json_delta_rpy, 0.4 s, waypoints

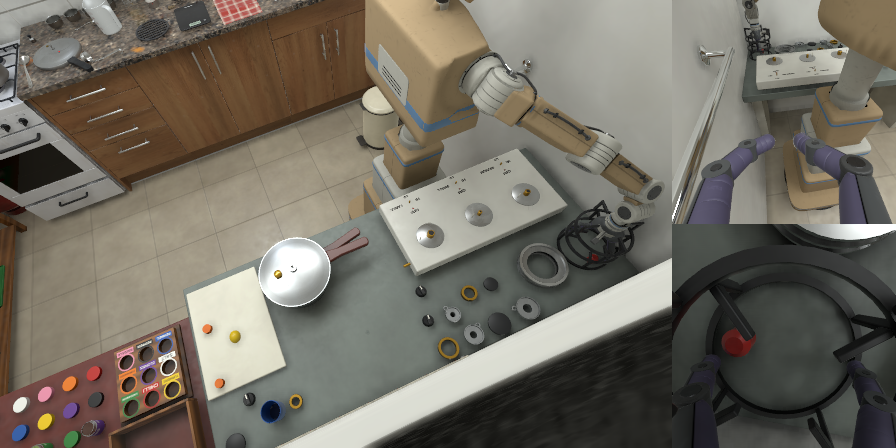R 326 -637 822, -1 0 -100, -20 98 0, 126, tips 0 -75 146, 0 74 146. L 265 250 1088, -10 -84 -53, -99 12 0, 18, tips 0 18 146, 0 -17 147. Base. Camera -576 -782 1970, 11 46 -88, 92 -39 -8

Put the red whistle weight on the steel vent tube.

{"right": {"position": {"x": -11.1, "y": -0.5, "z": 1.9}, "rotation": {"roll": 0.2, "pitch": 4.4, "yaw": -11.7}, "thumb": {"thumb_x": 0.0, "thumb_y": -0.7, "thumb_z": -0.4}, "index": {"index_x": 0.0, "index_y": -0.1, "index_z": 0.1}}, "left": {"position": {"x": 0.1, "y": -0.1, "z": 0.0}, "grip": 0.14, "thumb": {"thumb_x": 0.0, "thumb_y": 0.3, "thumb_z": 0.0}, "index": {"index_x": 0.0, "index_y": 0.3, "index_z": -0.1}}, "base": {"forward": 0.1, "left": 0.1, "turn_left": 0.0}}
